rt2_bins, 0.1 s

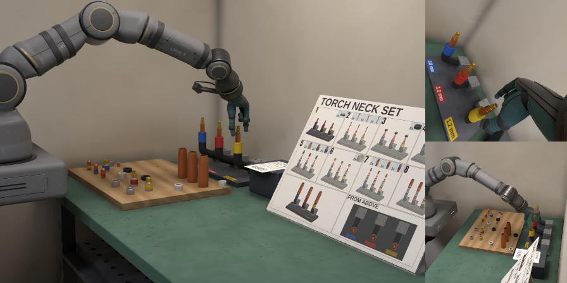R 683 5 149, 6 1 -100, 92 39 6, 32, tips 12 10 105, 12 72 106, 6 37 57. Base. Camera -169 -1265 396, 51 84 -18, 86 -52 1

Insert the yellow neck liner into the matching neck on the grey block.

0 128 128 128 128 128 128 74 128 129 129 128 128 128 128 128 128 128 128 128
